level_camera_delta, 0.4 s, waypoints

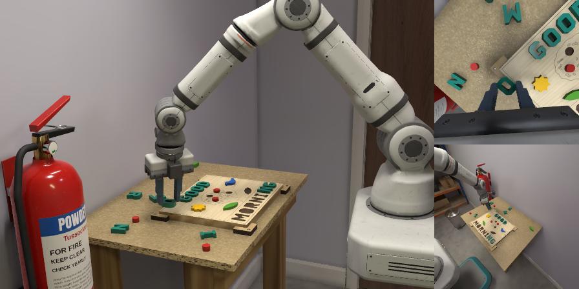R -137 514 1269, -9 98 15, 90 1 44, 34. Base. Camera 579, -1 29 96, 100 3 0

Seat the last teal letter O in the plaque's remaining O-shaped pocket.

R630499503500507499466 B500500500
